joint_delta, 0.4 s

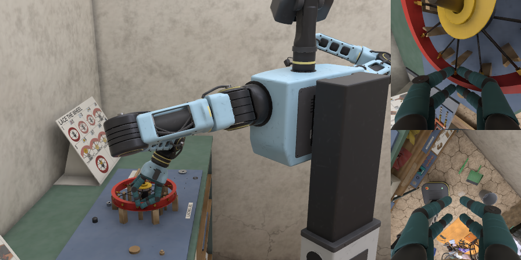R joints 112 88 -85 127 -72 111 -48, 332 -340 333, 0 0 -100, 1 -100 0, 13, tips 19 -14 131, 19 15 131, -19 15 131, -19 -14 131. L joints 69 74 -97 130 -133 96 -57, 354 369 91, 9 50 -86, -45 -75 -48, 3, tips 19 9 129, 19 -10 129, -19 -7 128, -19 8 129. Torso joints 754. Base. Camera -688 904 683, 77 -56 -30, -59 -81 -2

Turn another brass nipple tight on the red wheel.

R500499500499499499500500t500501500i500500500m500499500 L534511572248907440001506t500503501i500498501m500496502r500504502 B500500500
